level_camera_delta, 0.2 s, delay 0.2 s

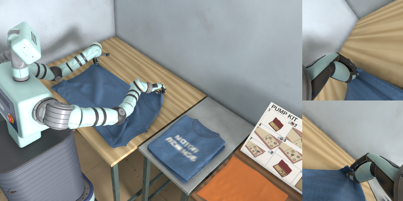R 115 1146 1262, 39 90 18, 83 -43 36, 1, tips 15 36 102, 17 50 105, 3 48 105. L -326 1144 1539, -1 100 -1, 35 0 -94, 0, tips 15 -36 102, 18 -48 105, 3 -46 104. Base. Camera 1174, 3 69 72, 100 -5 0

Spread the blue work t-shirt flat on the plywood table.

R504500503501499498499t501514494i501487495m500495498 L504500502500501499500t501487494i499512495m500504498 B500500500
